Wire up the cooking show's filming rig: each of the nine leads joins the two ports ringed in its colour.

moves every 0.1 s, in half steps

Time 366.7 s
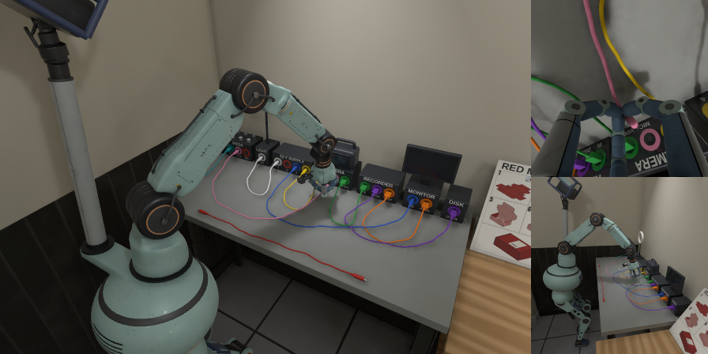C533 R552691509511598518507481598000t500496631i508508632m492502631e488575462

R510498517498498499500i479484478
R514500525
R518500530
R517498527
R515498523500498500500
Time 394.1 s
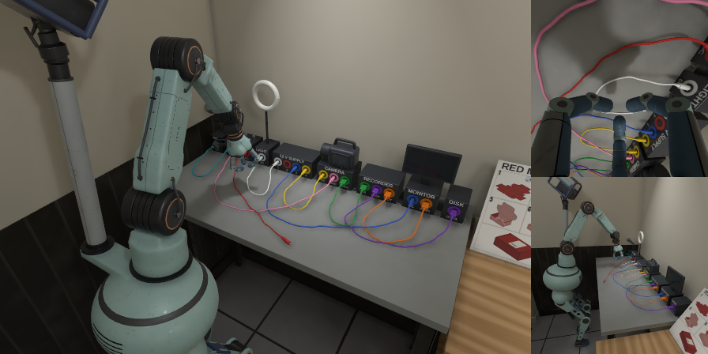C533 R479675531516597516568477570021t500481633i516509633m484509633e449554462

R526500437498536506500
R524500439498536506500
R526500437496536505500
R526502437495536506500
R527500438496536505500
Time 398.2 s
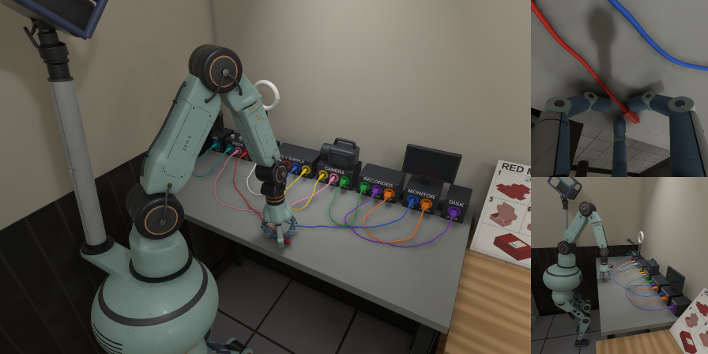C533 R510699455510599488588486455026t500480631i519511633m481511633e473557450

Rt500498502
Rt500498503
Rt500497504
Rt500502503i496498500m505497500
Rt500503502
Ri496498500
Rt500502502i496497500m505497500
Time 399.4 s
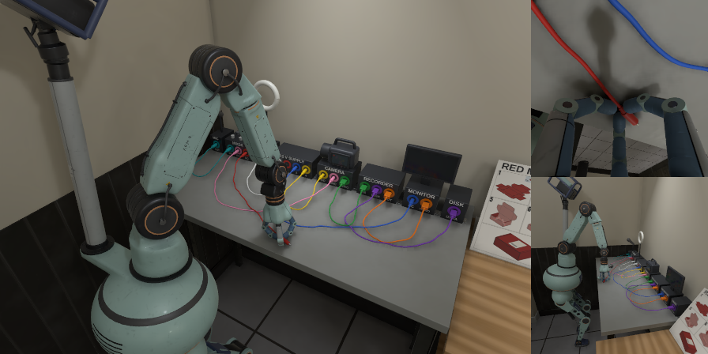C533 R510699455510599488588486455011t500488631i513507633m488507634e473557450

Rt500503501
Rt500503501
Rt500503501
Rt500503501
Rt500503501
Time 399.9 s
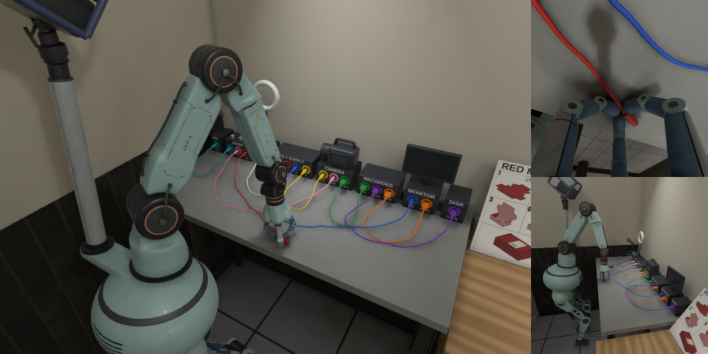C533 R510699455510599488588486455008t500492632i513508632m488507633e473557450

Rt500504501
Rt500503498i494496496m507497496
Rt500512490i481488485m520489484
Rt500520481i472483470m528484470
Rt500521480i472483468m526486470
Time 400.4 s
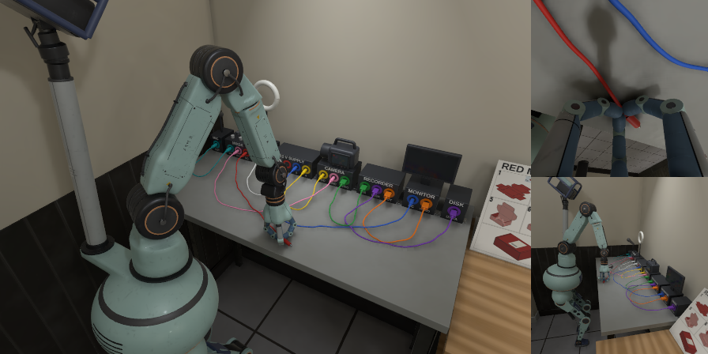C533 R510700455510599488588486455000t500496630i510507631m493504630e474557450

Rt500517485i476485476m522488477
Rt500515488i479486480m520489481
R500494500
R500486500
R500476500
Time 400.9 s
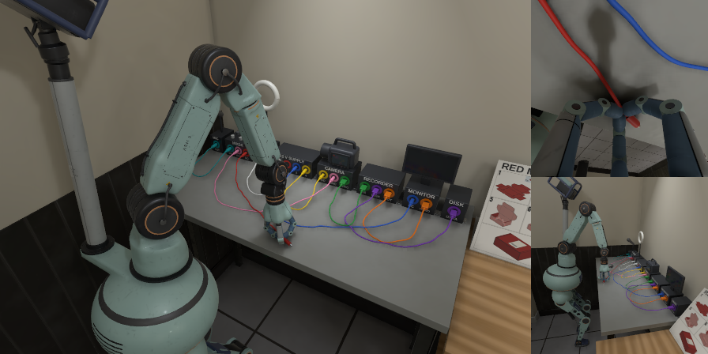C533 R510698455510599488588486455000t500497630i509507631m493504630e473556449

R500468500m521489480
R500452500
R500436500
R500434500t500516487
R500442500
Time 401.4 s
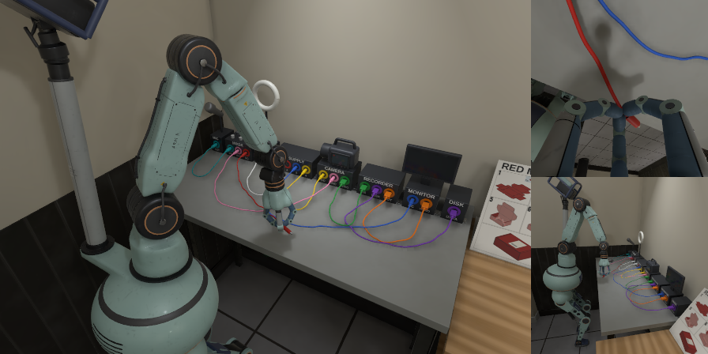C533 R510684455510599488588486455000t500497631i509507631m493504630e462549443

R500458500t500518484i476484475m523487476
R500472500t500516487i478485479m521488480
R500484500
R501492498
Rt500516486i478485478m521488479
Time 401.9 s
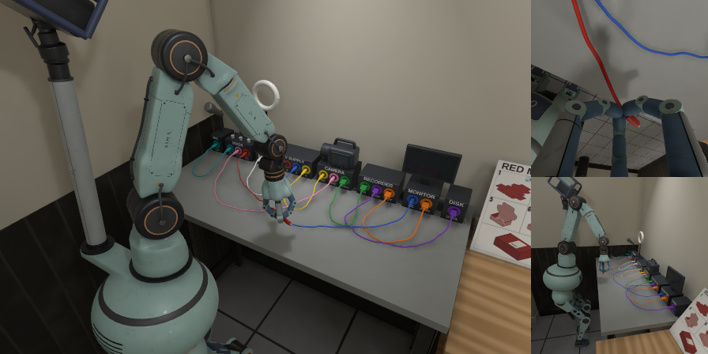C533 R510677455510599488588486455000t500497631i509507632m493504631e456546439

R500500500
hold
hold
R500500500
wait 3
R499500504500496500500
R499500512500492500500
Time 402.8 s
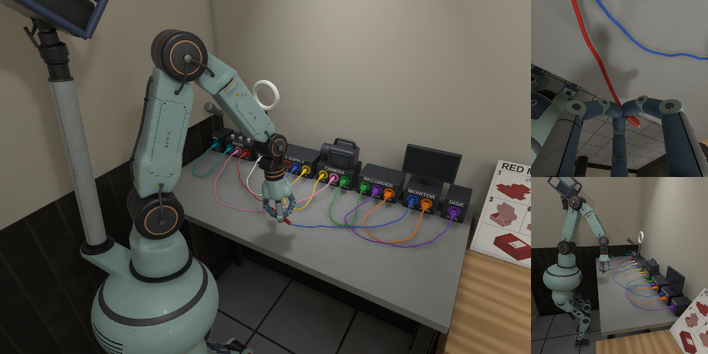C533 R510677456510599488589486456000t500497631i509507632m493504631e456546440

R499500522502486501500
R499500532500478503500
R498500540500470503500
R497500549503466502500
R495500551503464502500
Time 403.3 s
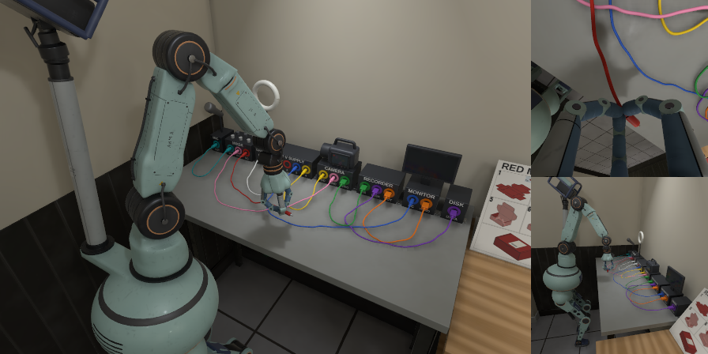C533 R509677466511599492597488480000t500497631i509507632m493504631e457547442

R497500552503464502500
R497500552503464502500
R495502551503464502500
R497500549503464502500
R497500549504464501500
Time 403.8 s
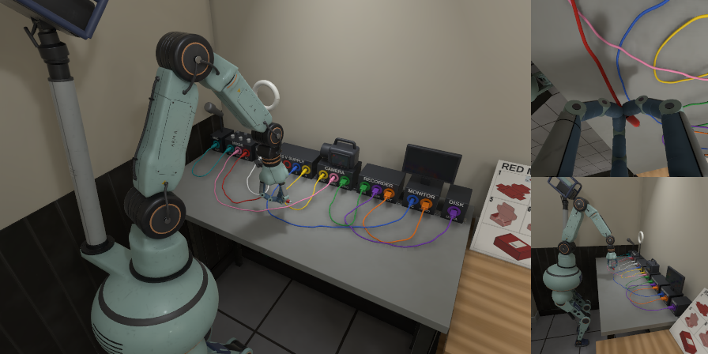C533 R508677481511599497598490515000t500497631i509507632m493504631e458549446

R497500552503464500500
R497502552503464500500
R498500550503462500500
R497500549503464500500
R495502551503464500500
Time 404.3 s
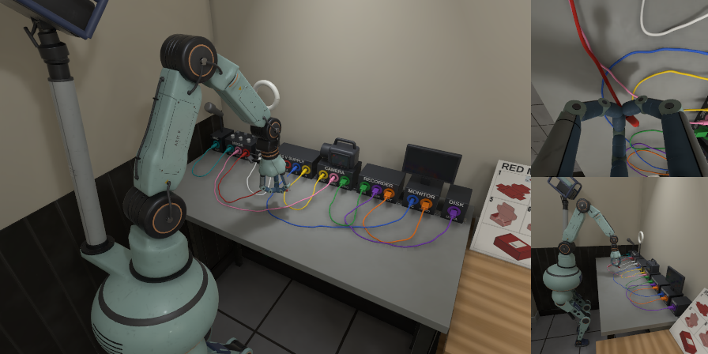C533 R507677495511599503587489547000t500497631i509507632m493503631e459551451

R497500552503464500500
R495500551502464497500
R495500551502464497500
R495500551502464497500
R498502550502464497500
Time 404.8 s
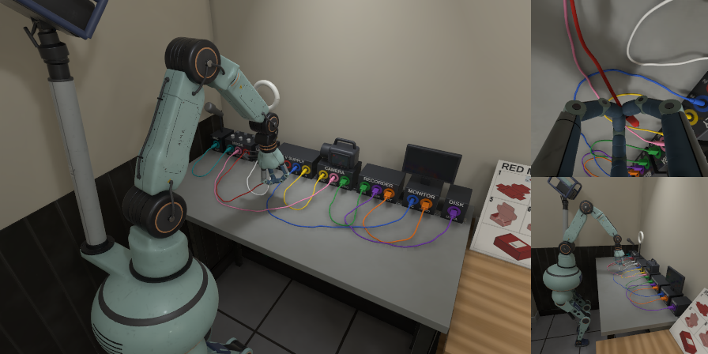C533 R506677509511599508566486574000t500497631i509507632m493503631e460554456

R498502550502464497500
R497500549502464497500
R495500551504464495500
R497500552504464495500
R495502551504464495500
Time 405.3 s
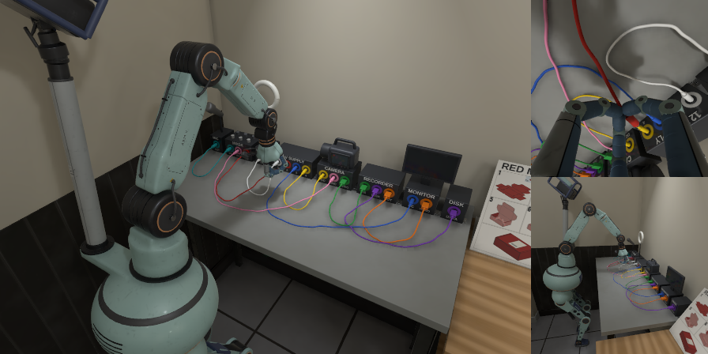C533 R505677524511598514536483592000t500497631i509507632m493503631e461557462

R497506549504464495500
R502516548502470494500
R504530545501476496500
R507544535501486498500
R510548524
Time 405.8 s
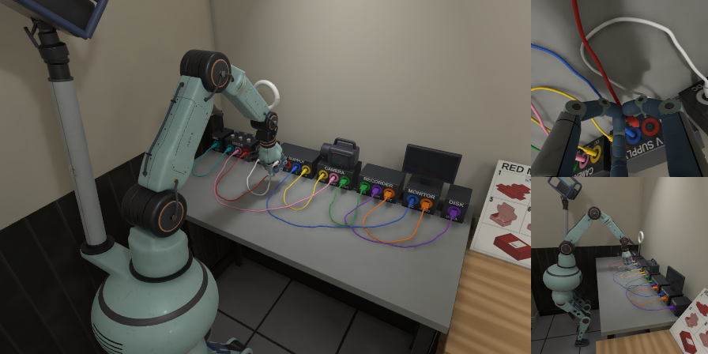C533 R506685535511598517515481597000t500497631i509507632m493503631e464564470

R509538514501498498500
R506526509
R504516505
R502510504
hold
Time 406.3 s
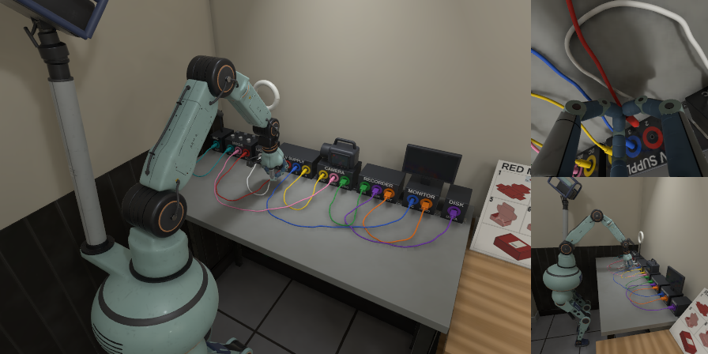C533 R507691538512598518514481597000t500497631i509507632m493503631e466569474

hold
hold
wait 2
R505500506
R510498517500498500500
R516498526
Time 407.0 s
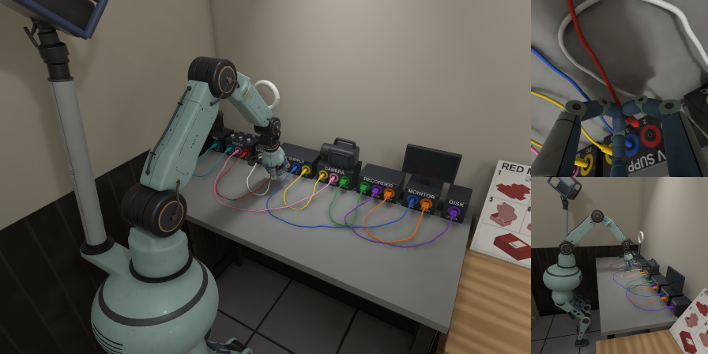C533 R508690540512598518513481597000t500497631i509507632m493503631e467570475

R519498531500496500500
R521498530
R516498526500496500500
R512498518
R508498513
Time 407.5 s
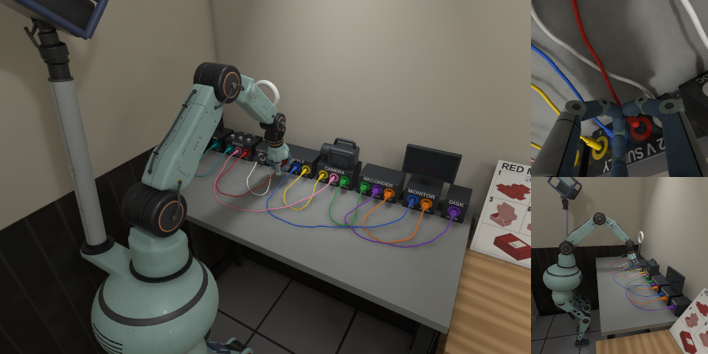C533 R513690547511598518510481598000t500497631i509507632m493503631e469574478

R506500509
R504502505
R505502504
R505502504
R502500504
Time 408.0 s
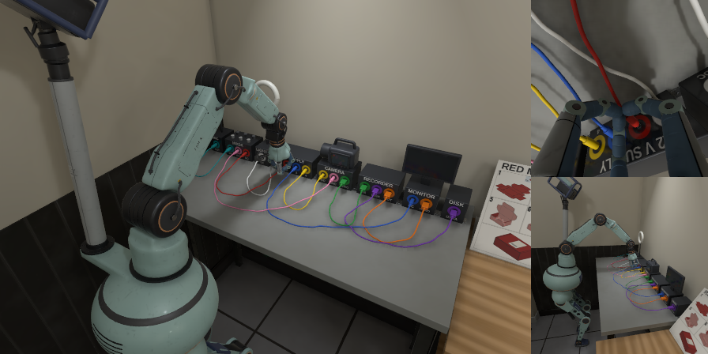C533 R514690548511598518510481598000t500497631i509507632m493503631e470576479

R502500504
R504500505
Rt500519483i475484474m524487475
R502500504t500521481i473483470m526486471
Rt500523478i472482466m528485467
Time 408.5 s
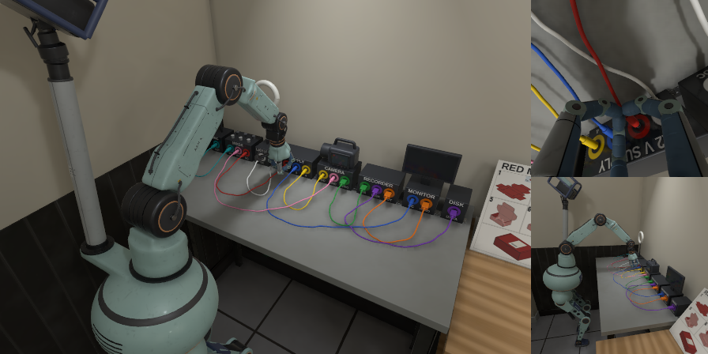C533 R514690549511598518510481598000t500497631i509507632m493503631e470576480

Rm528485466
hold
hold
R504500505504500495500
R504498508507500493500
R506498509508500496500
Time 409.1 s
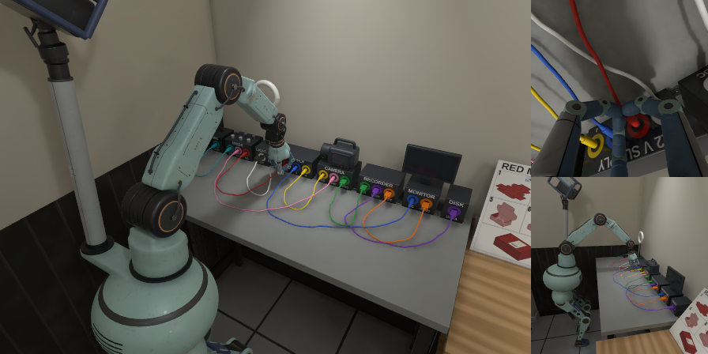C533 R514690549513597520509478597000t500497631i509507632m493503631e469575479

R507498510508500496500
R509498511508500496500
R508498513505500496500i472483466
R508498516505500496500
R509498514505500496500
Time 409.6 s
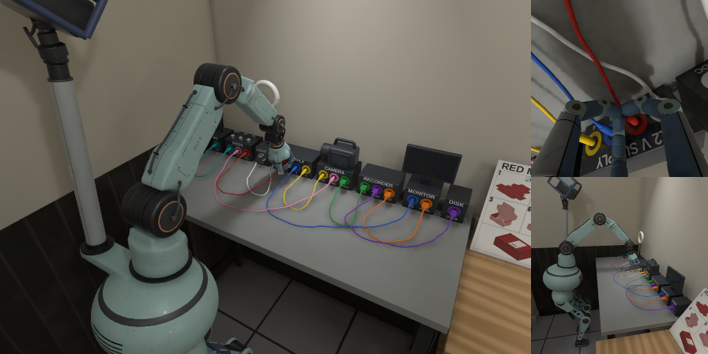C533 R515690550516595525509473596000t500496631i509506632m493503631e469575479

R509496514505502496500
R511498515
R511498515504500498500
hold
Rm528486467
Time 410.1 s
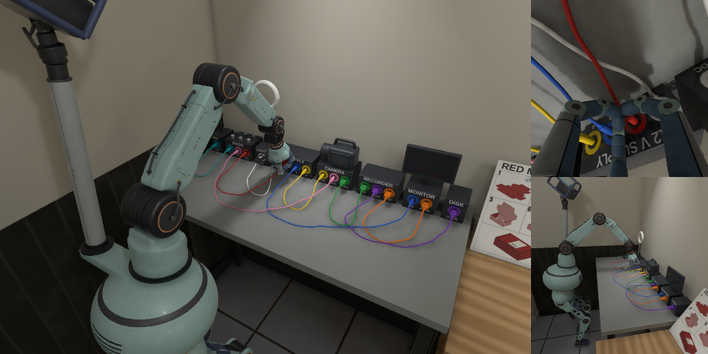C533 R515690551517595527508471595000t500496631i509505632m493502631e469575479

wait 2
R509498511
R507498507
R503498502
R501498498
R498498496
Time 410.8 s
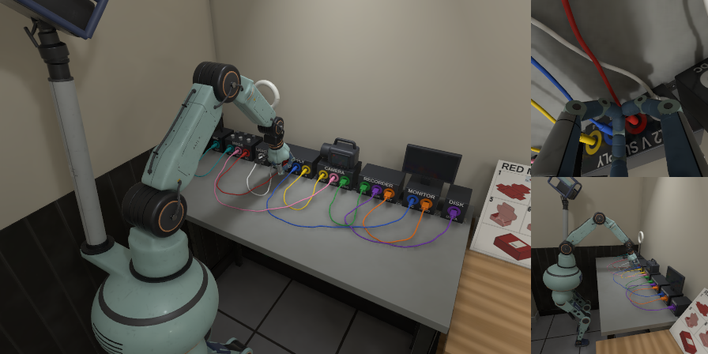C533 R515690550518594528508470595000t500497631i509506632m493503631e469574478

R496498495i471482465m528485466
R498498496
R498498496t500523477
hold
hold
Ri471481464m529484465
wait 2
Rt500520480i473482468m526485469
Rt500507491i484489484m515492485
Rt500490500i500498497m498502498
Rt500485501i507502500m491506501
Rt500484502i507503501
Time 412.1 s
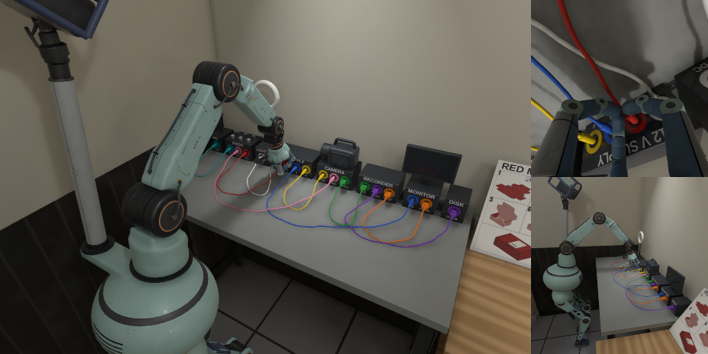C533 R515690550518594528508470595006t500490631i511507632m491504630e469573478

Rt500486502i507503501
Rt500496500i503502500
Rt500501500
R500494497i499500500
R496486495t500502500
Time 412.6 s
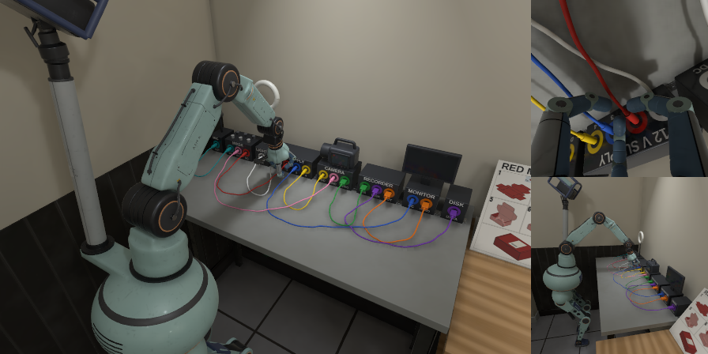C533 R514689549518594528508470595022t500481633i517510632m484509632e468573477

R493476490
R487464481
R483454473
R481452469
R482458470
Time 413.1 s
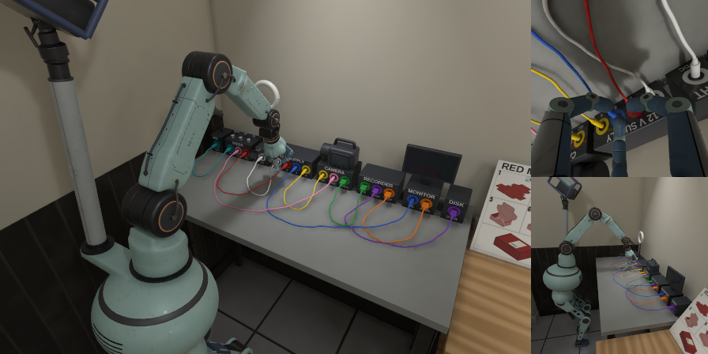C533 R511679544518594528508470595021t500481633i516510632m484509632e464564470

R488472479
R493484490
R495490494
R498494496
hold
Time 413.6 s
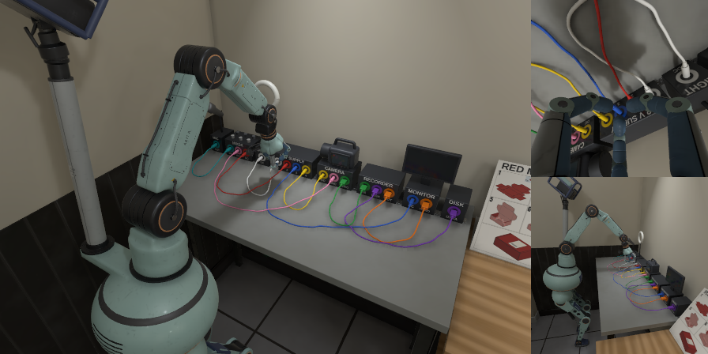C533 R508674540518594528508470595021t500481633i516510632m484509632e461560466

R500500500
hold
hold
R499494494499500502500t500488500i511506500m489506500
R497484488495500504500t500484505i521512512m479512512
R492470477492500504500t500473513i530517514m470517514
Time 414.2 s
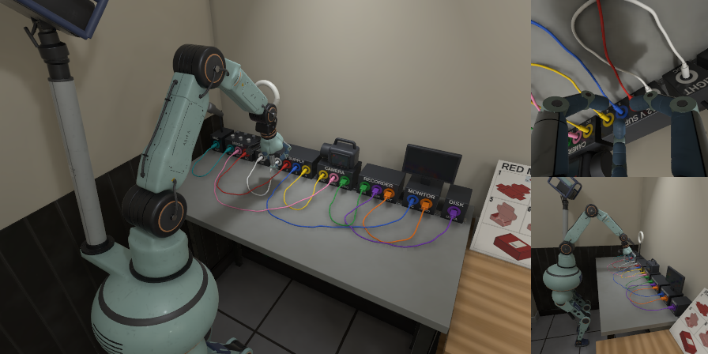C533 R508673539517595527509472596040t500472634i524514635m476514635e461559465

R488458469491500506500t500465512i532518511m469518511
R485448459487500508500t500461508i534519504m467519504
R484440454485500511500t500466503i527515501m473516501
R483436451483500510500t500478499
R481438452483500510500i506504499m493504499
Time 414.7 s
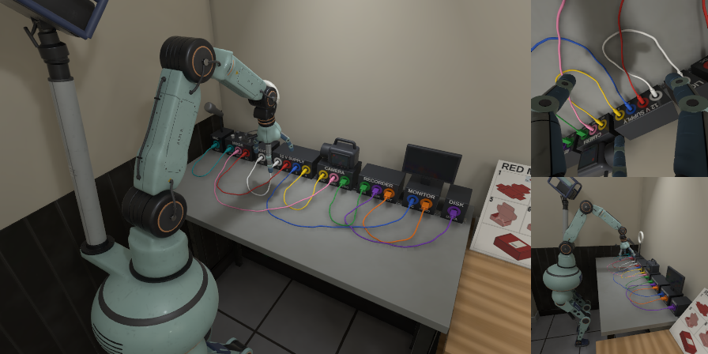C533 R504658527510598515510484598142t500421647i570540647m430540647e456552456

R481438452485500511500t500497499
R482440453485500511500
R488450459486500509500
R491460469488500506500
R492472477492500504500
